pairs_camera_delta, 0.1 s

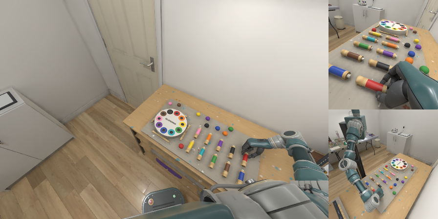R 492 271 661, -25 85 47, -82 -44 36, 8, tips 15 30 124, 16 62 125, 7 44 72, -10 40 64, -21 39 58. Base. Camera 716, 0 -63 -78

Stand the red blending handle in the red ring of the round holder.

position x=+0 y=+1 z=+0 grip=-8 thumb thumb_x=+1 thumb_y=+14 thumb_z=-4 index index_x=+2 index_y=-12 index_z=-4 middle middle_x=+0 middle_y=+0 middle_z=-3 ring ring_x=+0 ring_y=+0 ring_z=-3 little little_x=+1 little_y=+0 little_z=-2 | base forward=+0 left=+0 turn_left=+0.0
